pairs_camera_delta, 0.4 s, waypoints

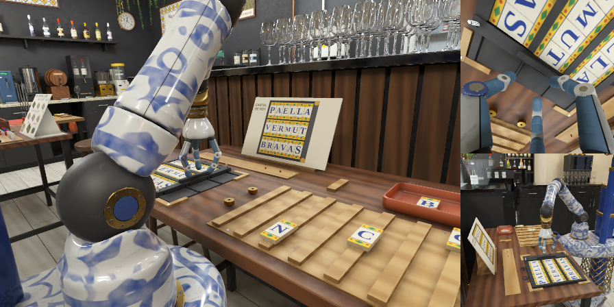R -86 42 832, 4 97 26, 64 -23 73, 53, tips 0 -48 147, 26 15 147, -23 13 146. Base. Camera 291, -4 -97 -25

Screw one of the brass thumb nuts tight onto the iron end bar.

position x=+79 y=+5 z=-40 rotation rx=-0.9 ry=-13.4 rz=-3.3 grip=-15 thumb thumb_x=+0 thumb_y=+20 thumb_z=+0 index index_x=-3 index_y=-2 index_z=+0 middle middle_x=-1 middle_y=+0 middle_z=+0 | base forward=+0 left=+0 turn_left=+0.0
